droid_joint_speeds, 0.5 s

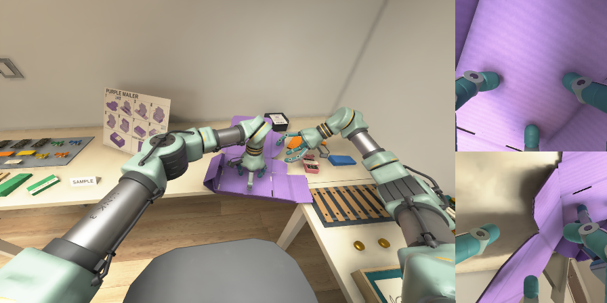R joints 58 50 -35 70 -114 108 45, 582 -326 82, 18 68 -71, -44 71 56, 75, tips 0 -46 146, 40 23 147, -39 22 147. L joints 87 -14 -94 58 -123 104 83, 507 -155 17, 0 0 -100, 72 69 0, 74, tips 0 45 147, 40 -22 146, -39 -22 146. Torso joints 270. Base. Head -7 40. Camera 110 -13 515, 76 -9 -65, -12 -99 0

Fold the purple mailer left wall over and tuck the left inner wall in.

[0.01, -0.01, -0.01, -0.02, 0.00, 0.00, -0.01, 0.48, 0.000, 0.000, 0.000, 0.000, 0.000, 0.000, 0.000, 0.000, 0.000, -0.01, 0.19, 0.02, 0.22, -0.04, 0.01, 0.24, 0.48, 0.000, 0.000, 0.000, 0.000, 0.000, 0.000, 0.001, -0.002, 0.001, -0.001, 0.000, 0.000, 0.000, 0.00, 0.00]
